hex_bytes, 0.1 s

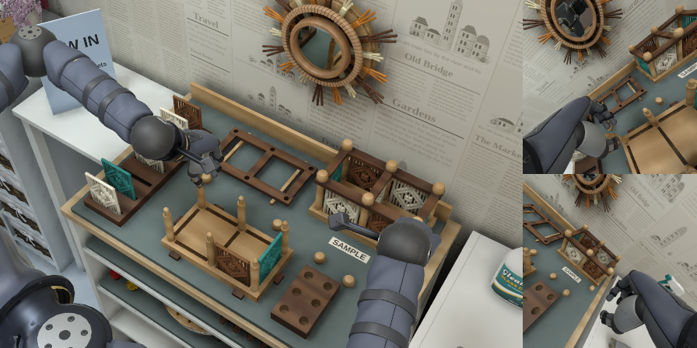R 237 914 585, 0 100 1, 46 -1 89, 9, tips 15 30 124, 15 64 125, 6 44 74, -10 40 66, -21 39 59. L -99 964 816, 2 100 1, -55 1 -84, 20, tips 15 -29 125, 24 -64 126, 6 -65 126, -10 -40 66, -21 -39 59. Base. Camera 1931, 1 76 65, 100 -1 0

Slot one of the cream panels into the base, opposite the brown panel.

800800800800800800E7080080080080080080080080080080080080080080080070D75680A800800800C99800800800800800800800800800800800800800800800800800800
